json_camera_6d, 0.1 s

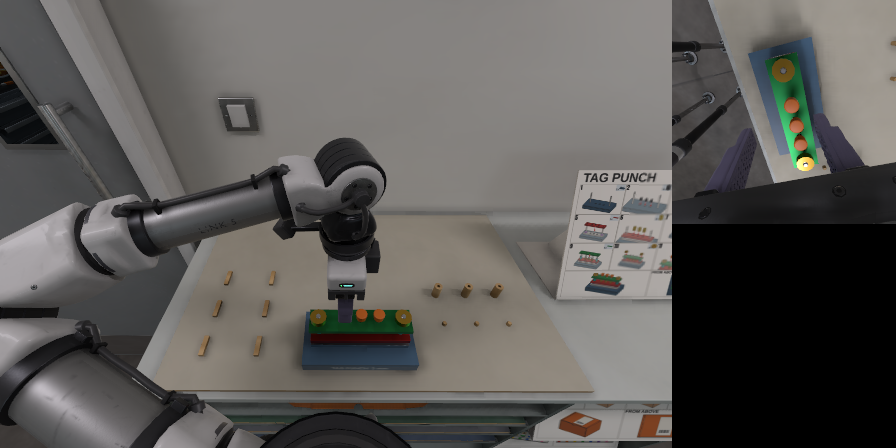R 14 116 446, 0 75 67, 1 -67 75, 59. Base. Head 0 42. Camera 1458, 0 -74 -67
{"arm": {"position": [0.014, 0.116, 0.446], "rotation": [-1.000, -0.006, 0.012, 0.012, -0.667, 0.745], "gripper": 0.059}, "base": [0.000, 0.000, 0.000], "head": [-0.001, 0.734]}

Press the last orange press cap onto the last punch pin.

{"arm": {"position": [0.014, 0.101, 0.418], "rotation": [-1.000, -0.005, 0.012, 0.013, -0.664, 0.747], "gripper": 0.059}, "base": [0.000, 0.000, 0.000], "head": [-0.002, 0.736]}
